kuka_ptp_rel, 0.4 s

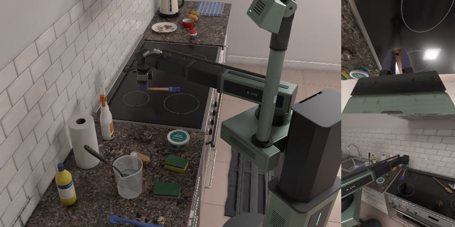R joints -24 148 148 0 -89 153, 688 285 135, 1 1 -100, 78 -63 0, 17. Torso joints 758. Base. Camera -799 1140 1206, 67 -46 -59, -57 -82 -1

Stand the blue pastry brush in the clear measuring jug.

PTP_REL {A1 -0.01, A2 -0.1, A3 -0.1, A4 0.02, A5 0.09, A6 0.01}
GRIP(0.0)
SET_torso({t1 40.1})
